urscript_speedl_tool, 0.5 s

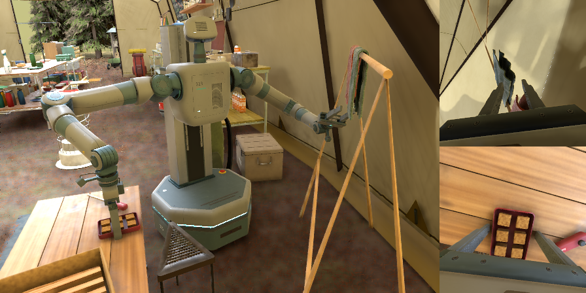R -392 622 929, 0 100 0, -38 0 92, 128. L 555 334 1339, 13 -54 -83, 97 23 0, 51. Camera 1084, -1 34 94, 100 4 0

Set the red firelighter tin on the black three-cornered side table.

speedl(in_tool([-0.001, 0.000, -0.005, 0.00, 0.00, 0.00]), a=5) # right
rq_move(73) # right
speedl(in_tool([0.000, 0.000, 0.000, 0.00, 0.00, 0.00]), a=5) # left
rq_move(154) # left
